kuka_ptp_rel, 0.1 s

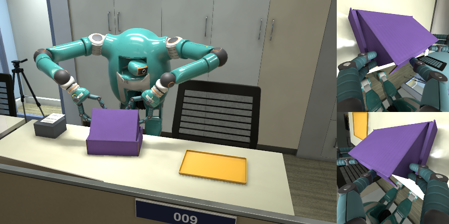R joints 79 63 -65 97 -64 55 -65, 501 -86 165, -1 67 -74, 24 -72 -65, 72, tips 0 -46 146, 12 44 147, -12 42 147. L joints 87 73 -79 110 -68 39 -50, 480 100 164, 12 -65 -75, -9 -76 64, 73, tips 0 46 146, 12 -43 147, -12 -45 146. Torso joints 452. Base. Camera 1747 442 762, -90 -13 -41, -15 99 2

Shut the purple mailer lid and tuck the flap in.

R: PTP_REL {A1 0.18, A2 0.15, A3 -0.08, A4 0.56, A5 -1.14, A6 -0.21, A7 1.17}
R: GRIP(53.8)
R: SET_thumb({thumb_x 0.0, thumb_y 1.8, thumb_z 0.0})
R: SET_index({index_x 0.0, index_y -1.9, index_z 0.0})
R: SET_middle({middle_x 0.0, middle_y -1.5, middle_z 0.0})
L: PTP_REL {A1 0.29, A2 0.03, A3 -0.31, A4 0.31, A5 -1.04, A6 -0.20, A7 1.12}
L: GRIP(69.4)
